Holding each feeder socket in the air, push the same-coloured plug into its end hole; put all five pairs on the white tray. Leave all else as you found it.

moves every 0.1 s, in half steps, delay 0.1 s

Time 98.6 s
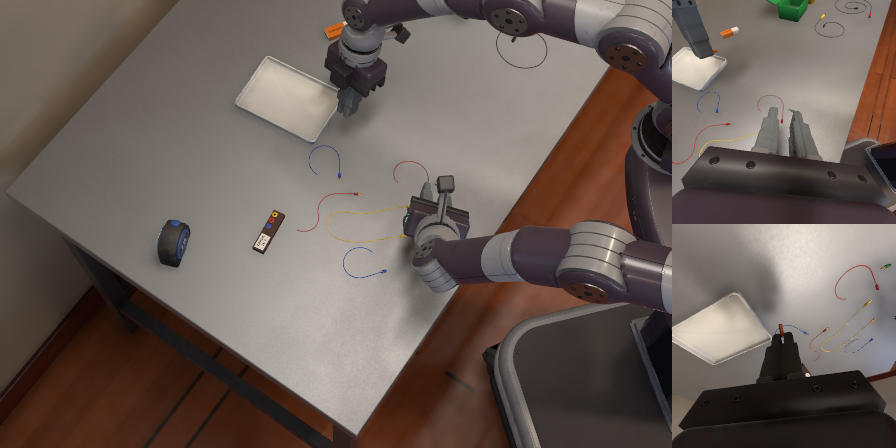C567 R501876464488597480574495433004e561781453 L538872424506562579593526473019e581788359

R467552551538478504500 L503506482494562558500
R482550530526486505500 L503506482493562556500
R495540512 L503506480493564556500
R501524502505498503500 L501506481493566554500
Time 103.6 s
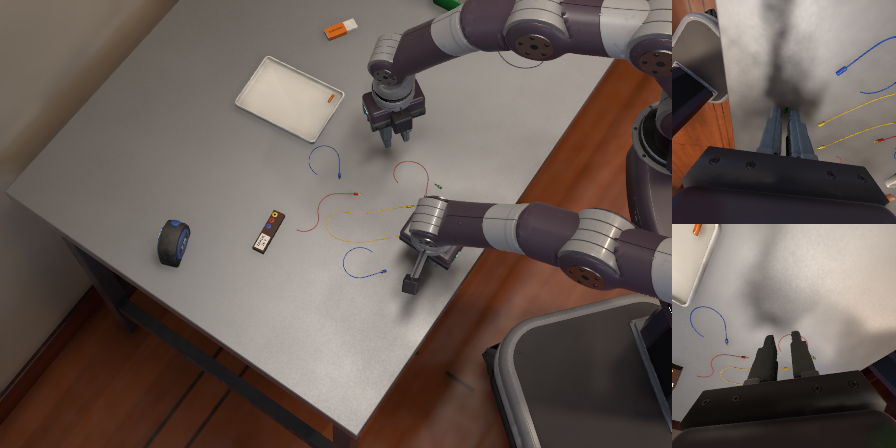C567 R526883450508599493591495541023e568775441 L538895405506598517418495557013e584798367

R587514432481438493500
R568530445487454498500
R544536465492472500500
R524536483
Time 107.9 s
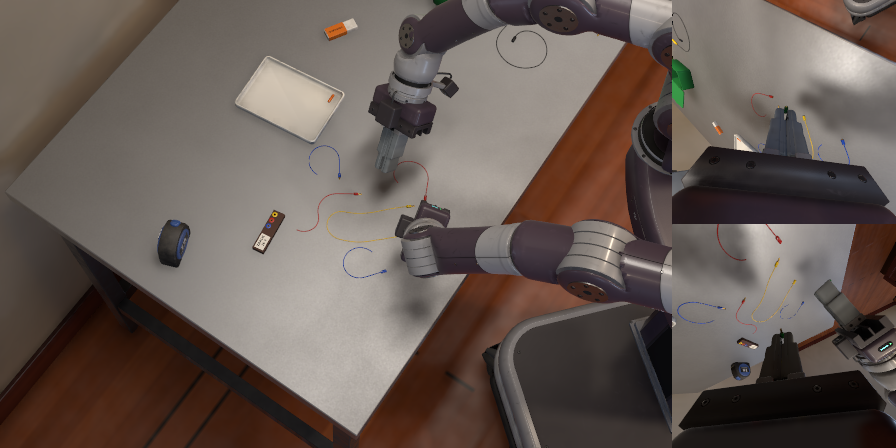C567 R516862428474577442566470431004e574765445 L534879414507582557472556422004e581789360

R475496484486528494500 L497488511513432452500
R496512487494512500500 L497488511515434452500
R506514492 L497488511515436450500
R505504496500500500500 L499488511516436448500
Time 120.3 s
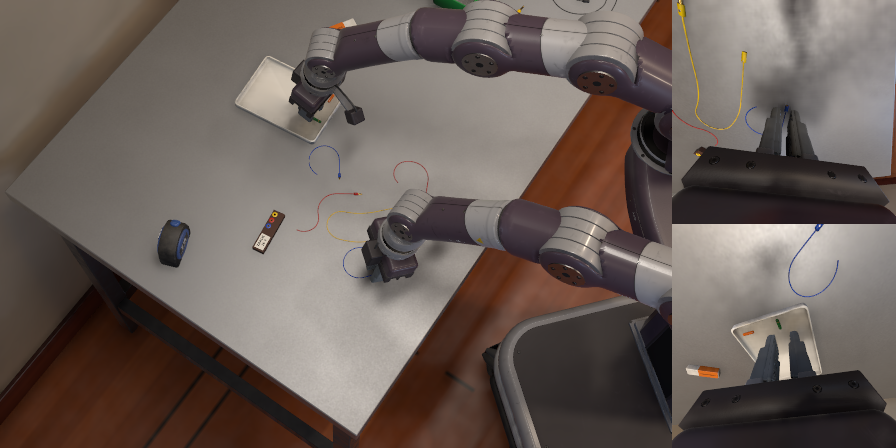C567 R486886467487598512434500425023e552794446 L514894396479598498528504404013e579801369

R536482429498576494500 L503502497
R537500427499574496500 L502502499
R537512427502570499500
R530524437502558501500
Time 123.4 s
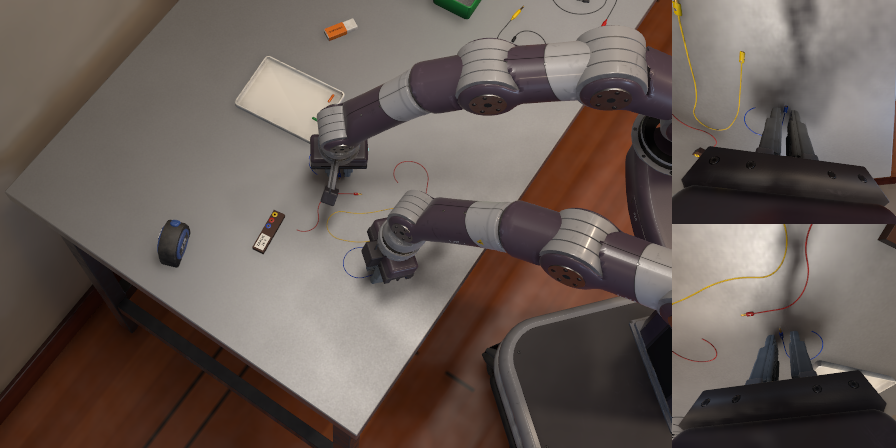C567 R499896444500598518400500499020e551793430 L514895396479598498528504404013e579802369

hold
L503498497500500500500
hold
R504494499 L502494499
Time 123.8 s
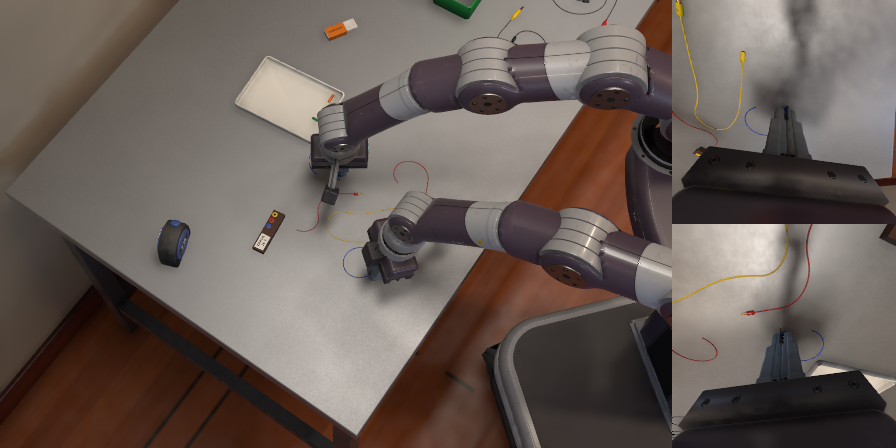C567 R499896444500598517400500500004e551793430 L514895396479598499528505404004e579801369

R504476499498504501500 L502478499502502499500
R503452497494510500500 L504462499505504496500
R512424490481526499500 L504444499516510491500
R526408482467546501500 L504436501530518487500
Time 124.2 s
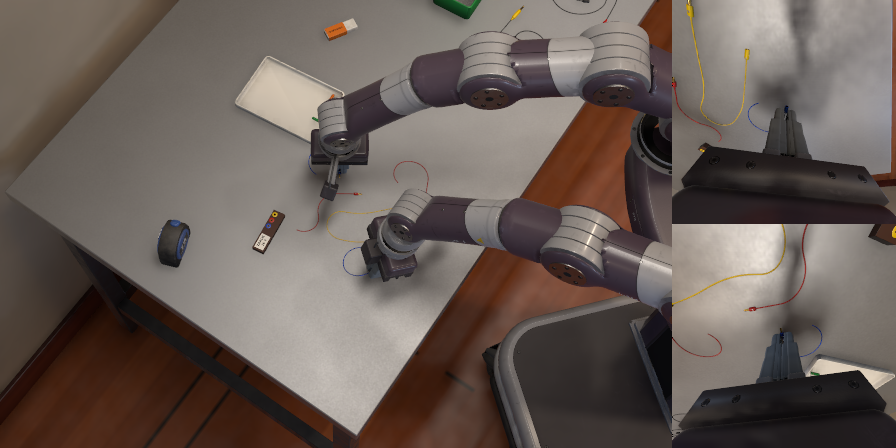C567 R500890443501599514400500505004e553785432 L514890396480598502526507404004e578794367

R541414468454558499500 L504436505540522488500
R554432455446564495500 L504442507546524493500
R560450449445566491500 L505446509550526500500
R566464446447568488500 L503448512550524509500
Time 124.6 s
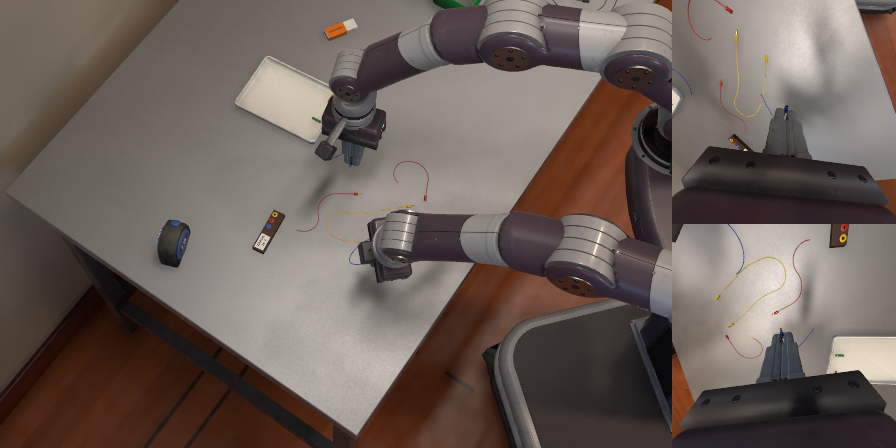C567 R507875438502599486409507540004e558772437 L515878397488595528513529405004e576786360

R567472443450570485500 L502452514550520515500
R566474441451570483500 L502454516550516521500
R570472438452566478500 L503456518549512527500
R569472437456562477500 L504456520547510532500
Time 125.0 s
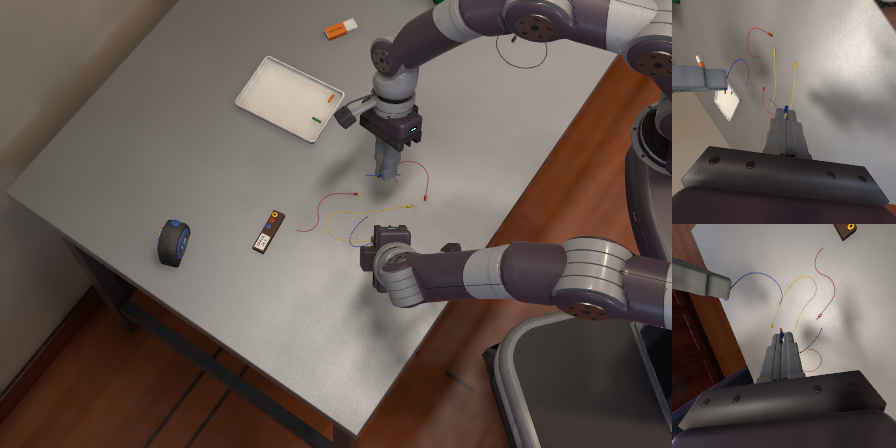C567 R520868427495588452441535572004e567764442 L515868400486578561495561421004e577781350

R556478434465550479500e534488495 L504454528542508538500e506508486
R538486437475536484500 L505454534536504540500
R512498453485520492500 L508468535526500534500
R492504471 L510482535518498526500
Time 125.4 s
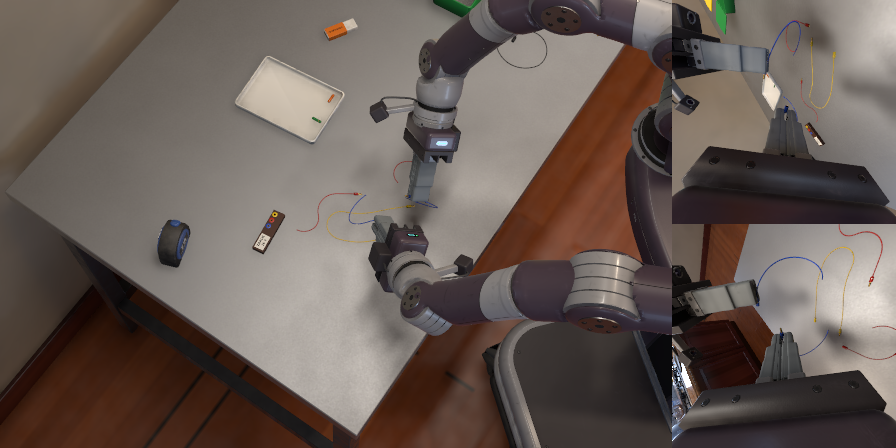C567 R531864414485575436476560576004e574761441 L515859406473552581473577442004e580782347

R490506486 L512500528510498514500
L512508520
L510506512
hold
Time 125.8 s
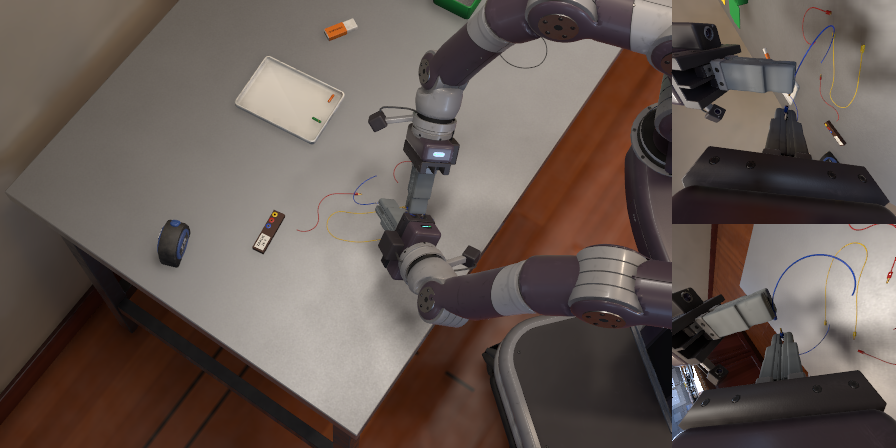C567 R529865410484573434479563575004e572762440 L517858412467541585464578448004e582784350

hold
hold
hold
hold
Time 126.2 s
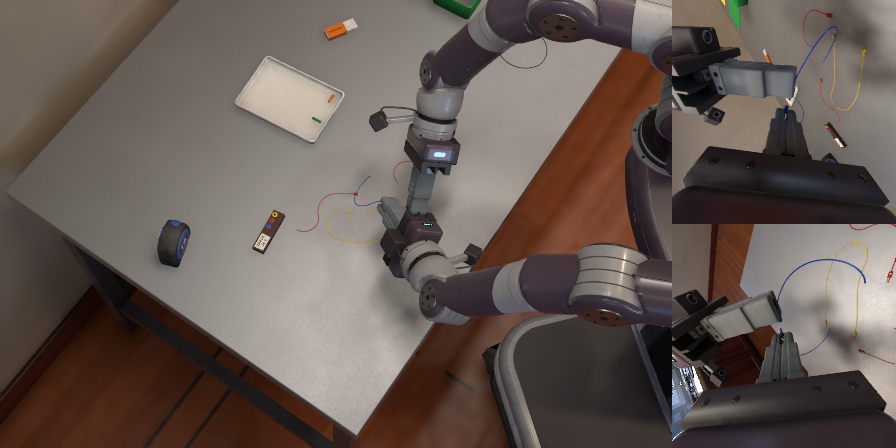C567 R530865410484574434479563575004e572762440 L517859413467541585464578448004e582784350

hold
hold
hold
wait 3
R498494501499500496500
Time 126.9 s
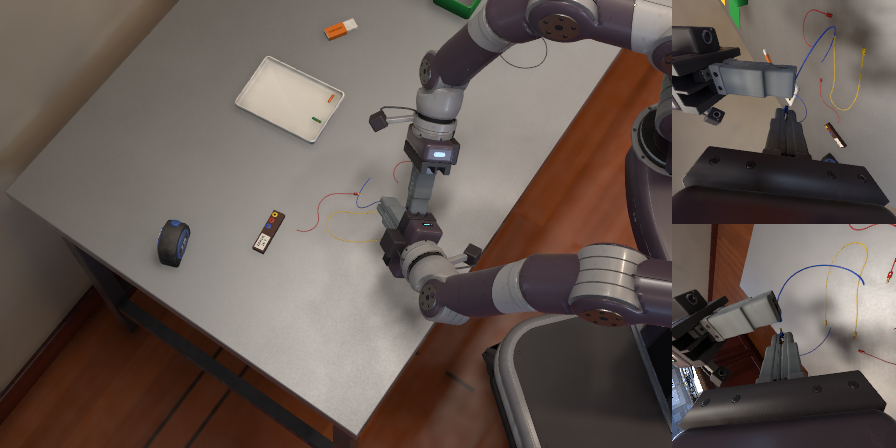C567 R530865410484574434479563575004e572762440 L517859413467541585464578448004e582784350

R495494504500500494500
R495494504
R496496499
R499496498500500500500
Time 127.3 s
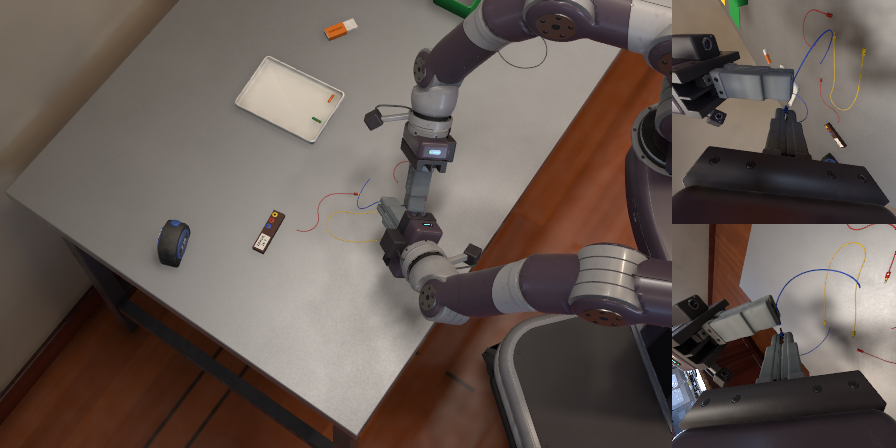C567 R528864411486574434481563575004e571762440 L517859413467541585464578448004e582784350

hold
hold
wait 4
R499498498
R498496499
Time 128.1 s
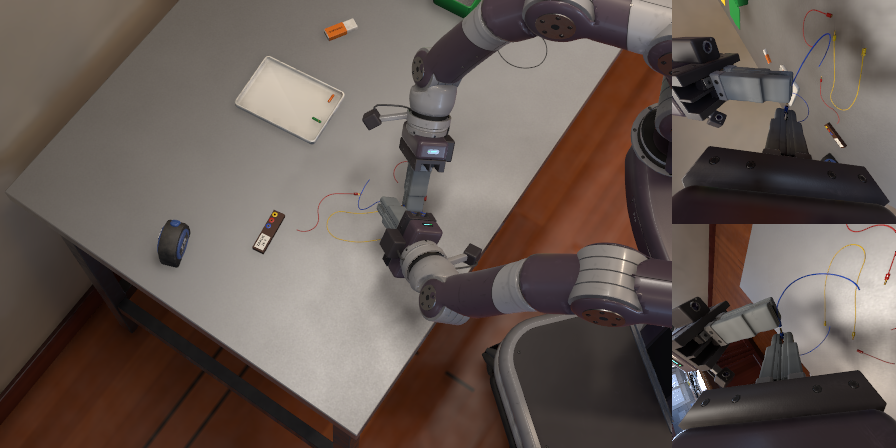C567 R528864411486574434481563575004e571762440 L517859413467541585464578448004e582784350

R496496499
R494494500
R492492500501500502500
R492492500 L506498498500500500500
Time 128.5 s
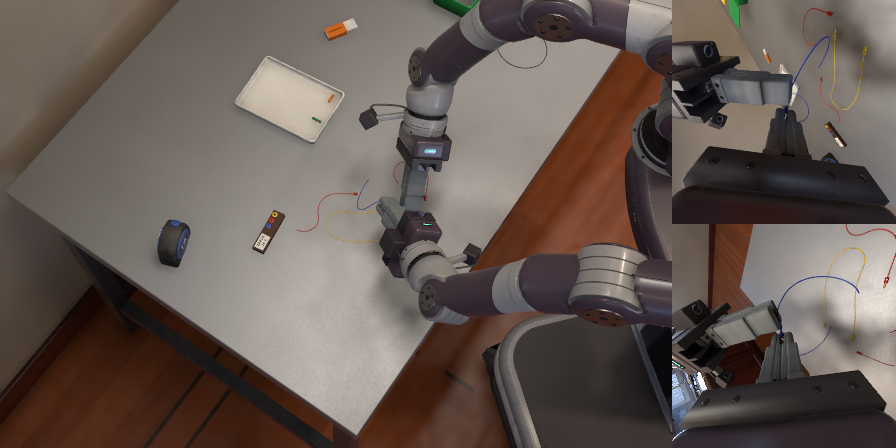C567 R527864411487574434481563575004e571762440 L517859413466541585464578448004e582784350

R490490501501500504500
R486490502 L508500498
R486490502
R484488502501502504500
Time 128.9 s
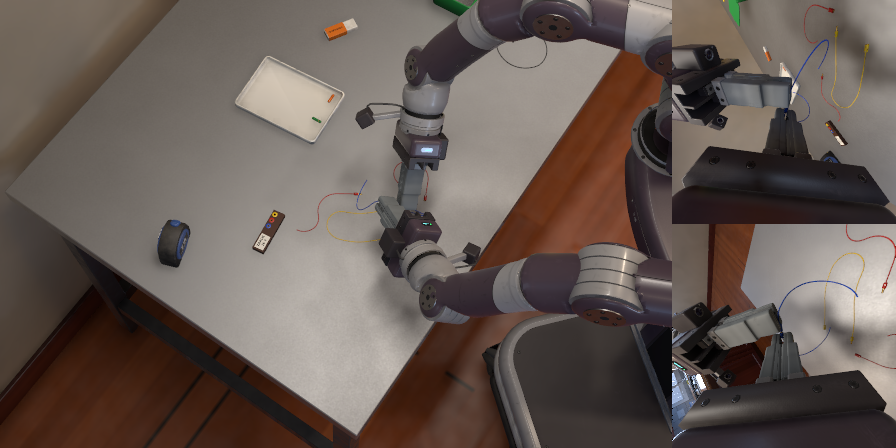C567 R525863411487574434479563575004e570762440 L517858413465541585464578448004e582784350

R488490501
R490490503
R494492502
R498496501
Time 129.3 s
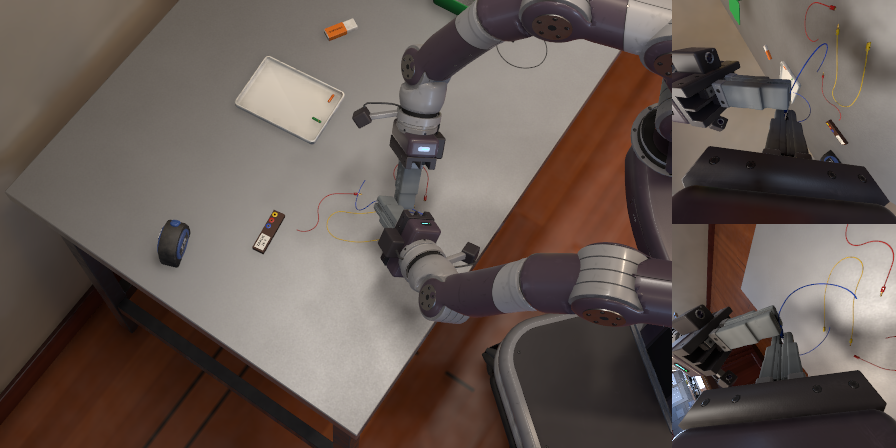C567 R525862411487574434479563575004e570762440 L516858413465540585464578448004e582784350

R502498499
R504500499498502501500
R506500498499502498500
R508502498499502498500
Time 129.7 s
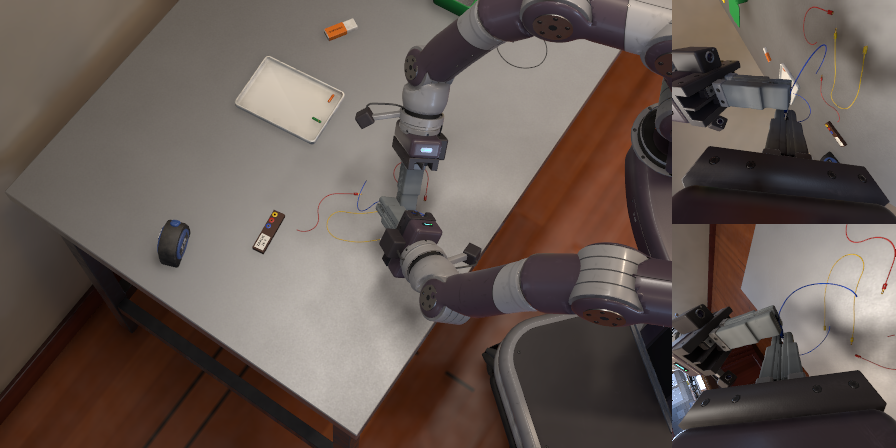C567 R526863411487574434480563575004e570762440 L517859413466541585464578448004e582784350

R508500498
hold
hold
R504500499
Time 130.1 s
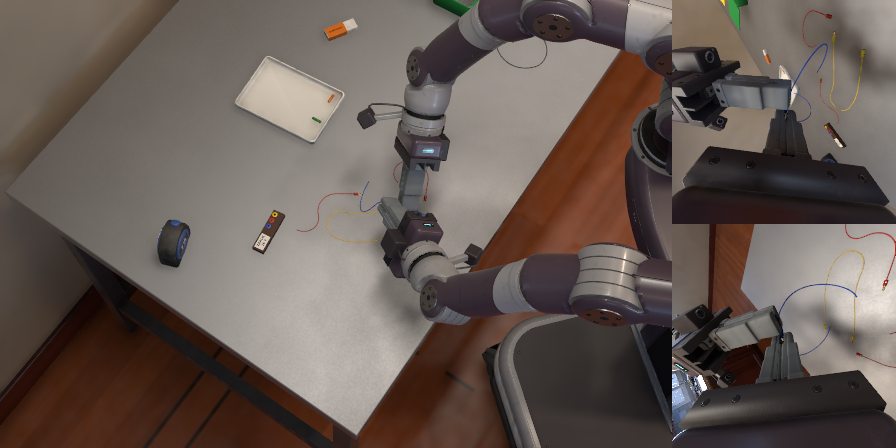C567 R526863411487574434481564575004e570762440 L518859413467541585465578448004e582784350

hold
L499496498501500502510
hold
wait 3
L504498499
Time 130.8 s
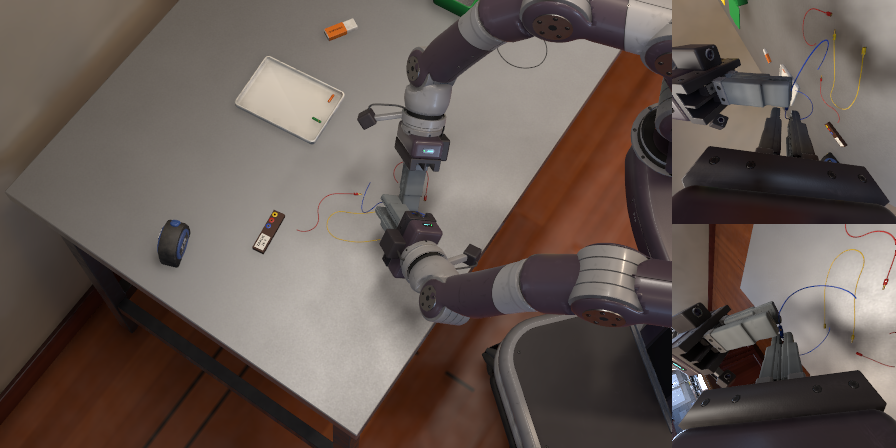C567 R526864411487574434481564575004e570762440 L517859413466541585464578448014e582784350

L504492491
L499482475498504501500
R513496501 L505482474490516509504
R531494508501496502500 L520496484478534519500
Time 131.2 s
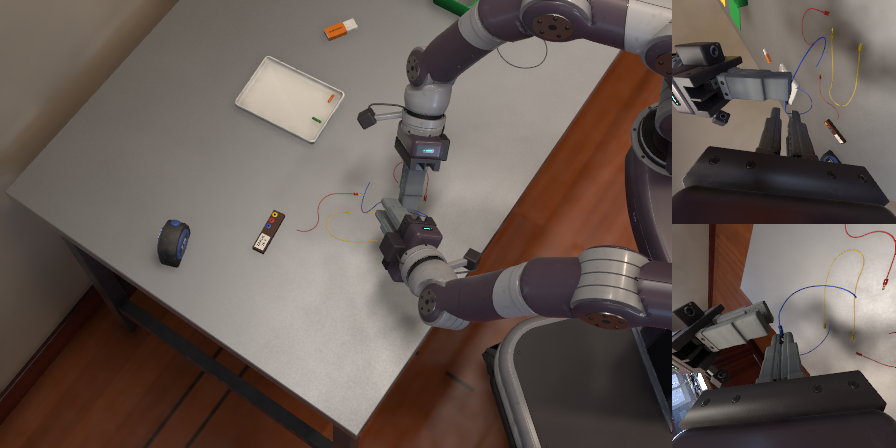C567 R526864411487574434481564575004e570762440 L517857410468542585462576448014e582783349

R525496530507488509500 L533518507468550526503
R495498562516474518500 L540536532463560529500
R459500582523460529500 L540548547459564530500
R438504588528450540500 L537550548457564533500
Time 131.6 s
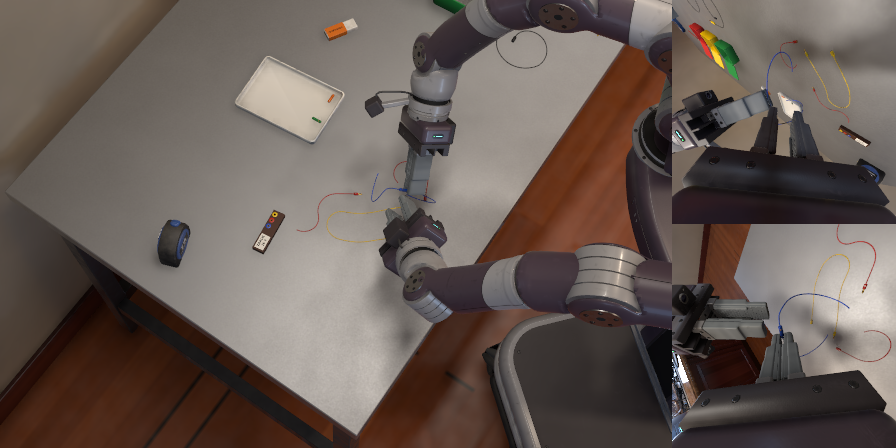C567 R528863420488577438465556575004e572761443 L524862413490558581430554453021e580783350

R432504584532444545500 L535548544458564535503
R435502577534442545500 L539544541460564534500
R439502571535440542500 L541548542460562534500
R441502571534438540500 L540554545460560536500
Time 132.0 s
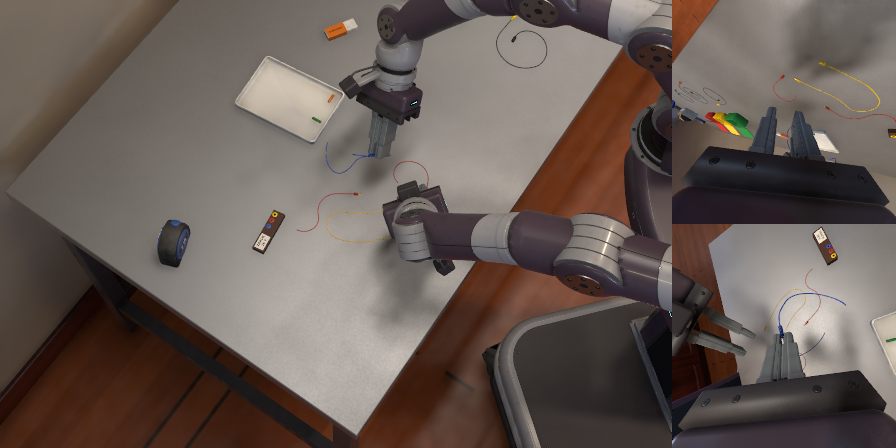C567 R513864437486585450424523560004e569765448 L531873423506580560404522482024e580788362

R441502571536434538500 L535560542464552535500
R441502569537434535500e487516506 L526560532471540531500e527546551
R441502569539434535500 L518554520479526523500
R441502569540434532500 L510540505
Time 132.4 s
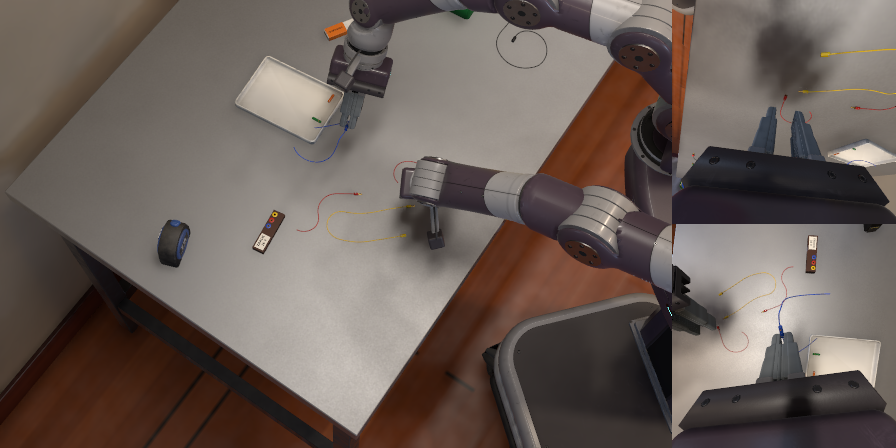C567 R499865454482592466402485512004e563772451 L538887432503593536401497516024e585799376

R439502570542434530500 L506524498497502505500
R437502572543436527500 L503510497
R436506574547436526500
R435514577551438525500
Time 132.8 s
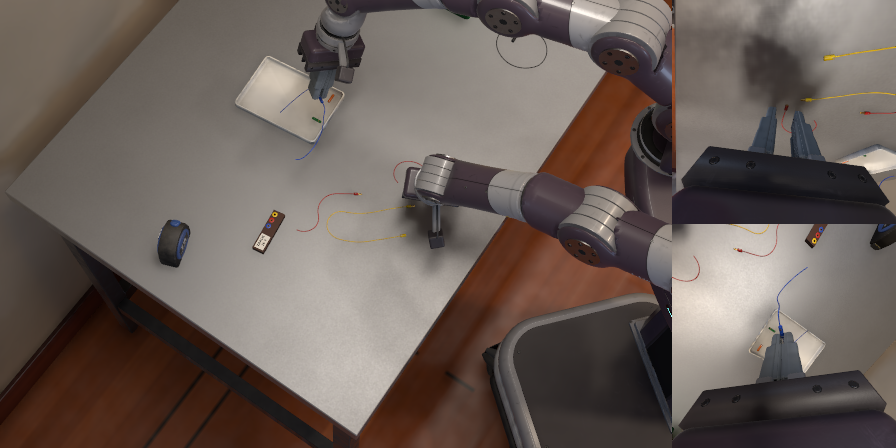C567 R486867469474595484414470459004e559782454 L538890432501594534402495517024e586801377

R439534570550442523500
R453562555547448518500
R470578534541456513500
R485576515532468510500
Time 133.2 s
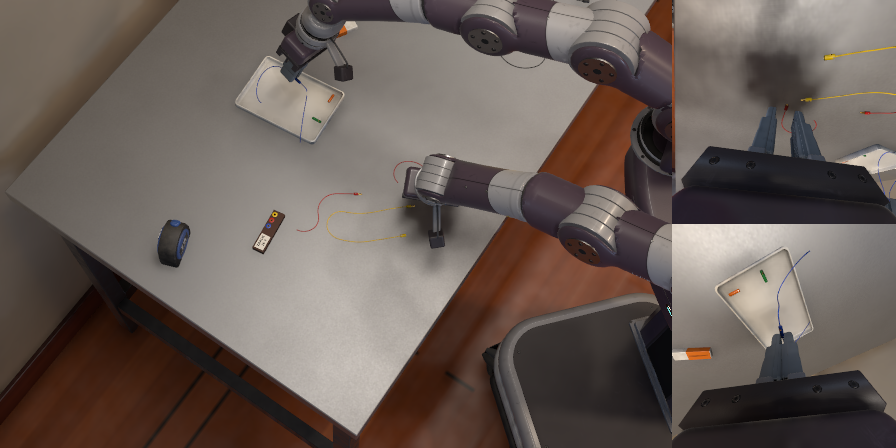C567 R476877481466594501438478425004e556793455 L538890432501594534402495517024e586801377

R496560501521480507500
R501544498509490504500
R503526497
R504512499502498501500
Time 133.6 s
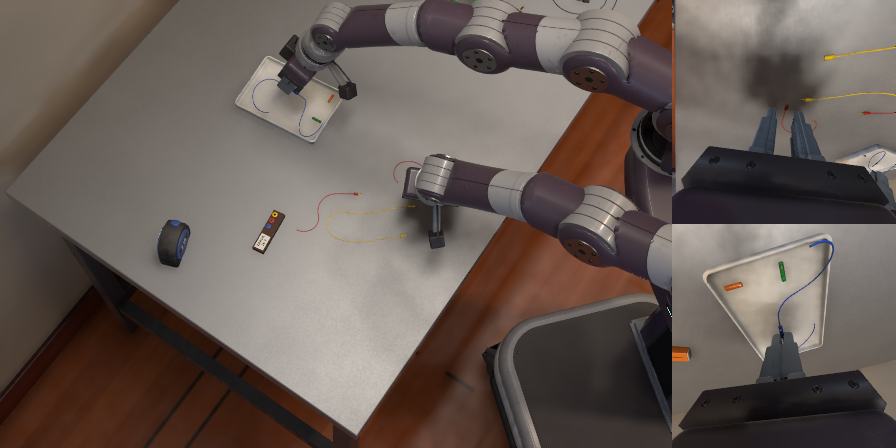C567 R474889482462592508448486415004e555804454 L538890432501594534402495517024e586801377

hold
R503496497500500500500
hold
hold
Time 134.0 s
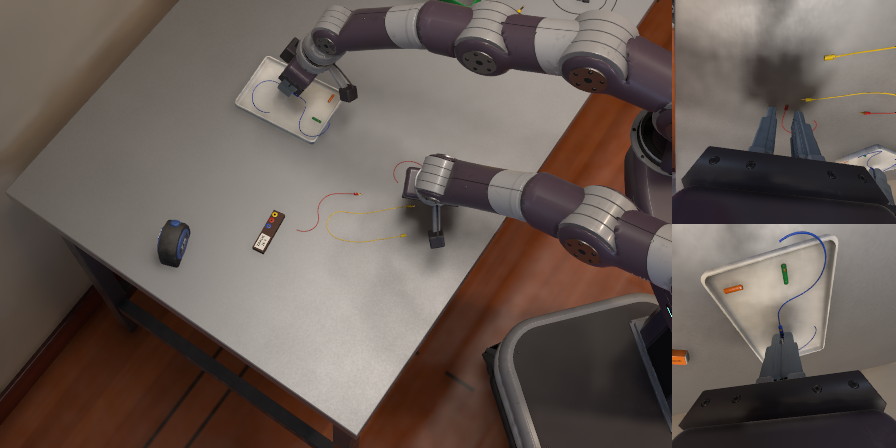C567 R474890482461592508449486415004e555805454 L538890432501594534402495517024e586801377

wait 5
R505506496
R505514496
R504512499
R502506499500500500510
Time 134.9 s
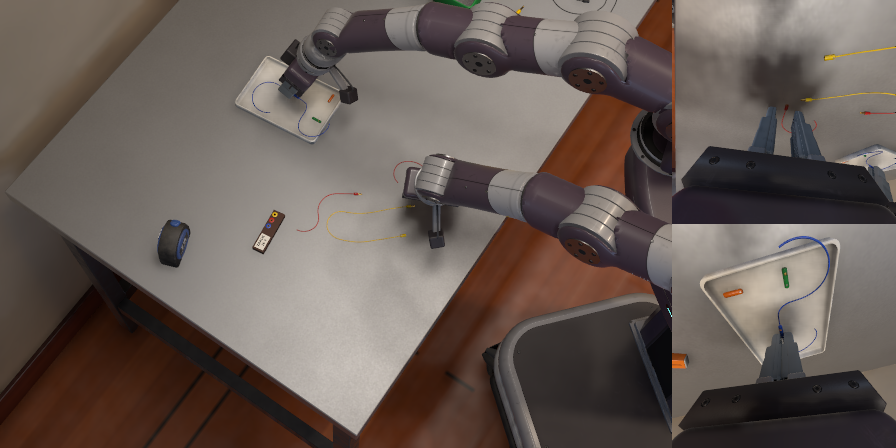C567 R475892482462592508449486415004e555807453 L538890432501594534402495517024e586801377

R504502499500500500506
hold
hold
R501494498 L502500499500500500489
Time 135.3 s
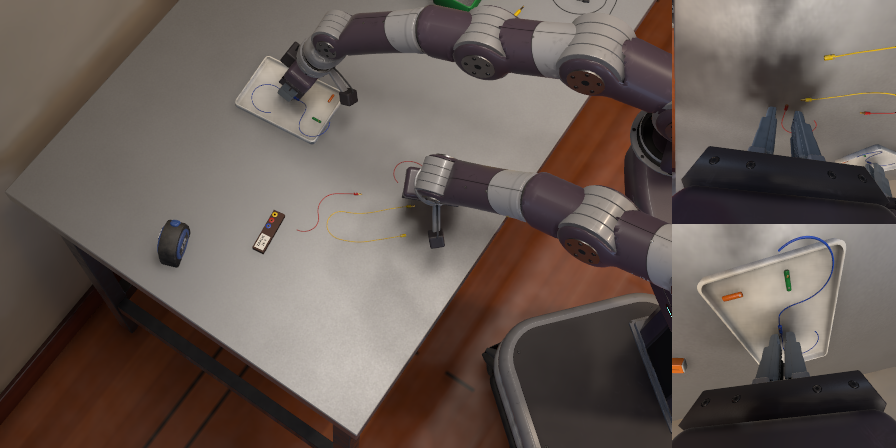C567 R475893482462592508449486415010e555808454 L538890432501594534402495517024e586801377

R501480498 L503510510500504500500
R505462496502498499500 L502520520
R516444485503488495500 L502518516502504501500
R529436469505478488500 L504508505
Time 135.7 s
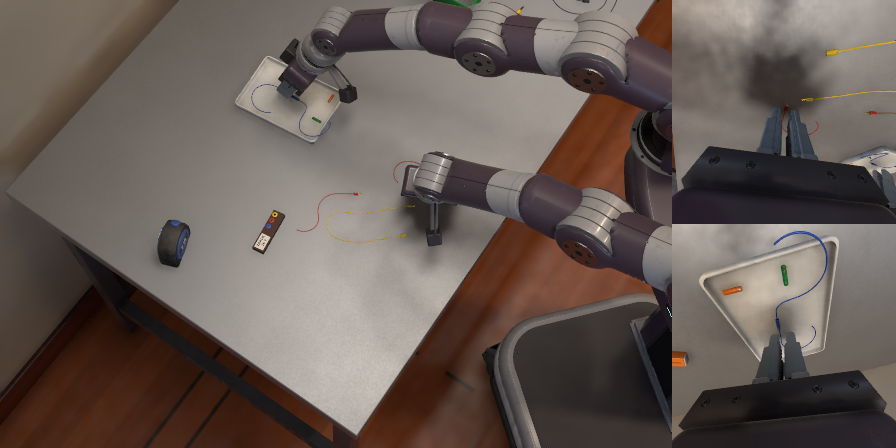C567 R475888481462592509450487414010e555801453 L538894435502594534402495519013e586807378

R543440448508468483500 L504502499
R555452432509460479504 L503504497
R563466428506456477500
R561476429504458478503
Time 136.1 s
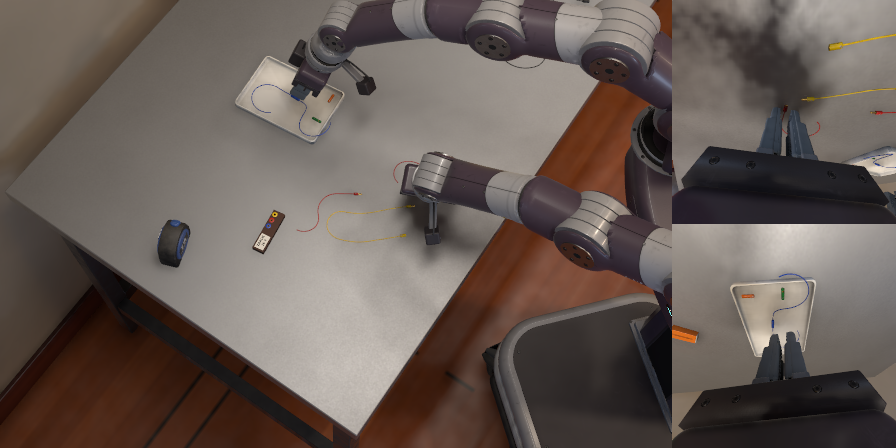C567 R483878472469595506468496405013e557787449 L538894435502594535402494520013e586808378

R553482439501466481500
R543484448499476484500
R533490462
R522492475499496496500
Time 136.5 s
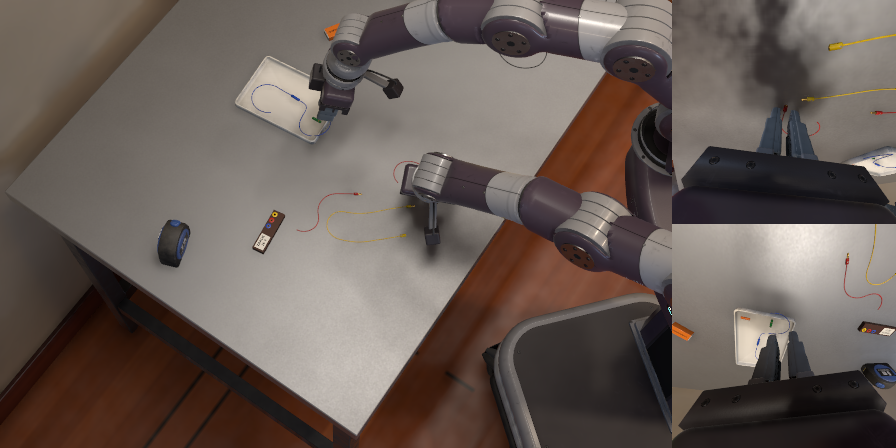C567 R494873459481598502493501400016e560775442 L538894435502594535402494519013e586808378

R513496486
R505496495499500498500
R503498497
hold
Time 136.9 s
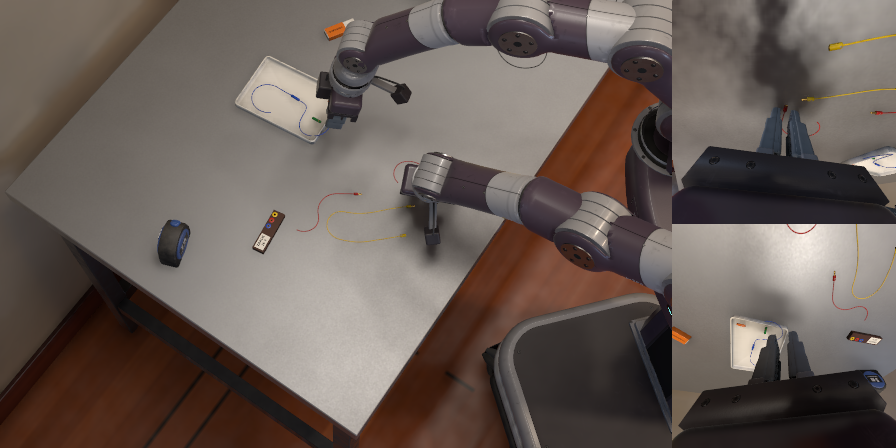C567 R496873456482598501494500400016e561774441 L538894435502594535402494519013e586808378

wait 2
R500498500
hold
R499498498
hold
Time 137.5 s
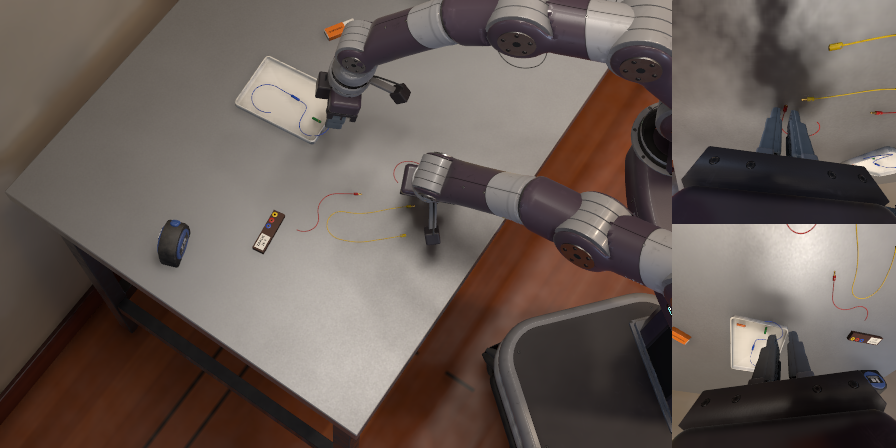C567 R496873456483598501494500400016e561774441 L538894435502594535402494519013e586808378

hold
hold
L503500497
L503498497
hold
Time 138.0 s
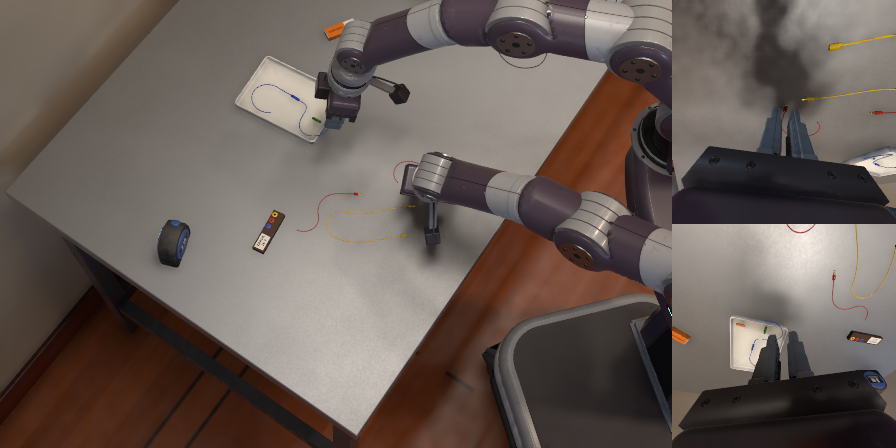C567 R496873456483598501494500400016e561775441 L538894435502594535402495519013e586808378

L505498496500500500487
hold
L503498497
hold
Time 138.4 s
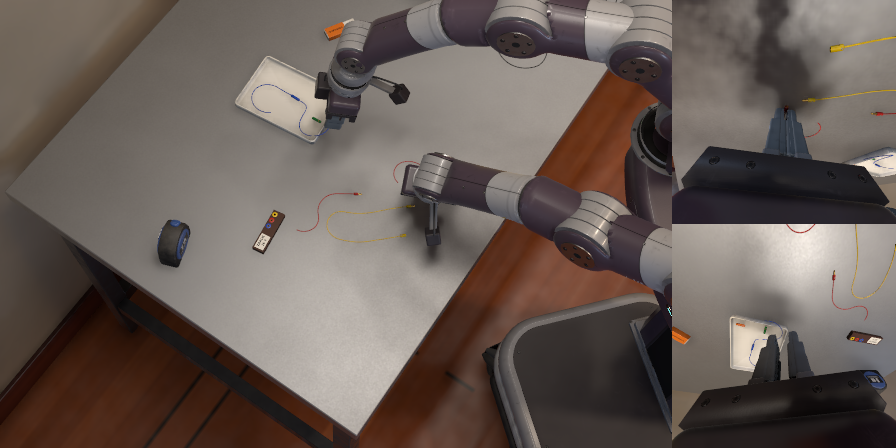C567 R496873456483598501494500400016e561774441 L538894435502594535402495519004e586808378

L501494498
L503476497500498500500
L501452498503496497500
L496422493509488489500
L489402484516480483500
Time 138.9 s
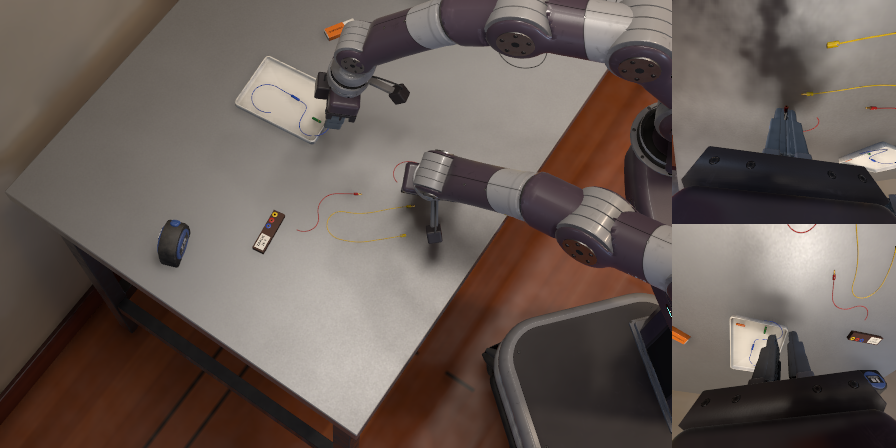C567 R496873456483598501494500400016e561774441 L538890435502593536402495518004e586803377

L475396470524470481500
R503498497500500500503 L461402459528460482500
R508504483 L447410446534452480500
R515510466500500500505 L441418438538448481500
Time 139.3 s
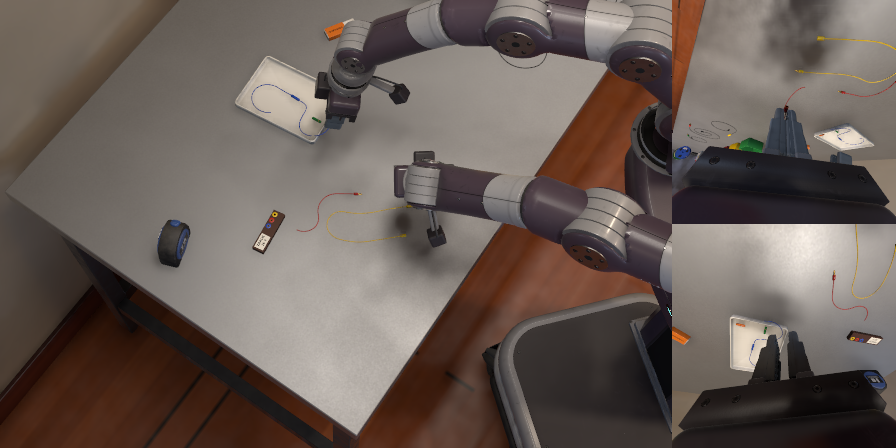C567 R496873456483599501494500400019e561774441 L531867428502584554401508492004e583785365

R523520441499500498500 L438424435543444482500
R530530425499498496500 L436426435545444483500
R533538418 L436428435549444484500
R530542423501500502500 L436426435552446485500
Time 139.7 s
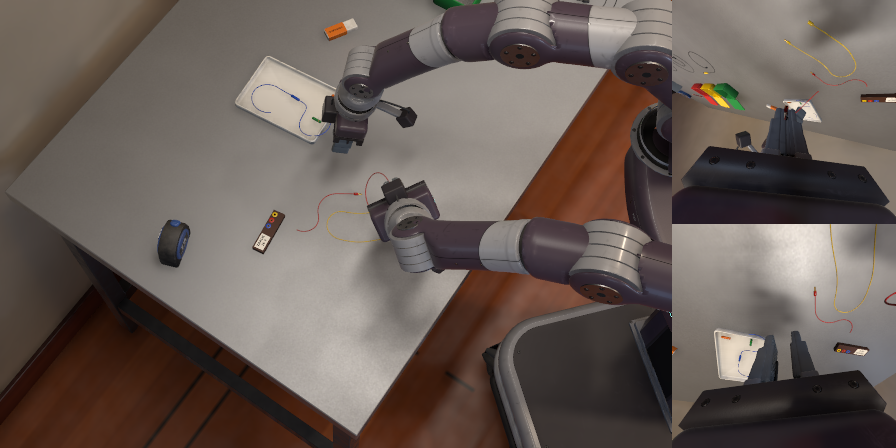C567 R501879443485599501494500400022e561774433 L517851415486564576413529459004e582778351

R523546443 L434426436551448490500
R517548464499500502503 L434426438552450491500
R509540481 L436428437548454495500
R504528493 L439430438543458498500
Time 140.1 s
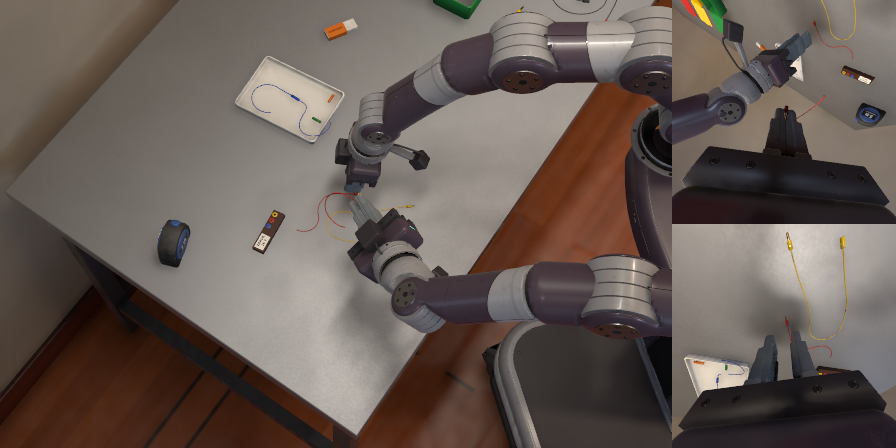C567 R505889432483599501494500400022e560779429 L503836401460536584435554446004e583777341

R501512498501500502500 L447440446534462503500
R502502499 L456448456524468505500
L470462469514480504500
L479474479
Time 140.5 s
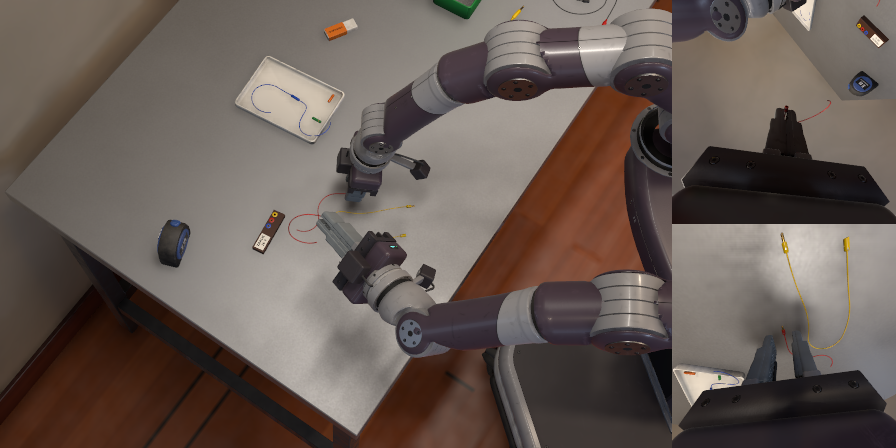C567 R505892432483598502494500400025e559781429 L493825391441518578447565445004e585776339

L490486488
hold
hold
hold
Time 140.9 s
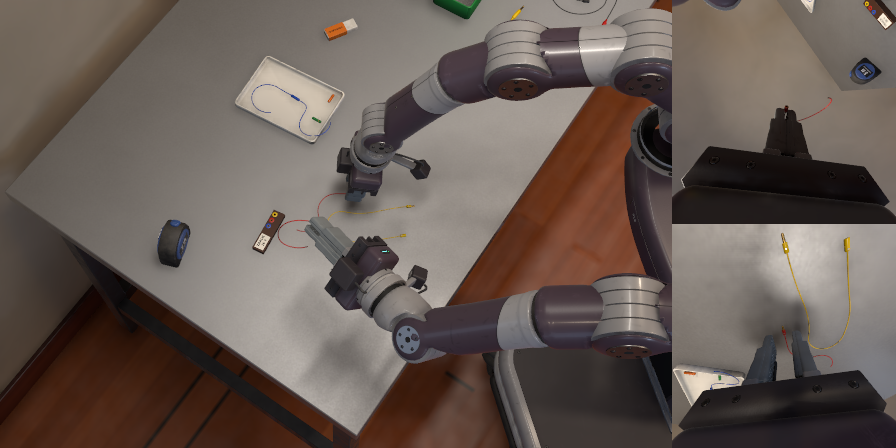C567 R505892432483598501494500400025e559781429 L489822388438516577449566445004e584776338

hold
hold
L504498499
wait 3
R495510497500498500495
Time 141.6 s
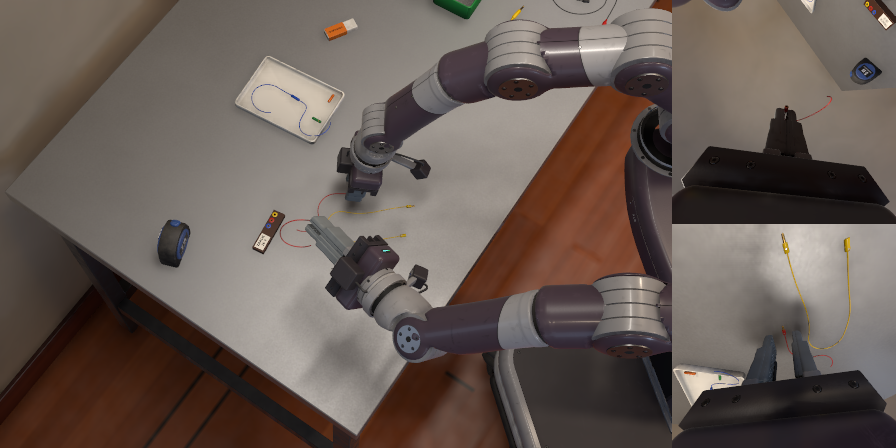C567 R505892432483598501494500400025e559781429 L490822389438516577449566445004e584776338

R488520495500496500500
R491518496
R498508499
R502502499 L504496499
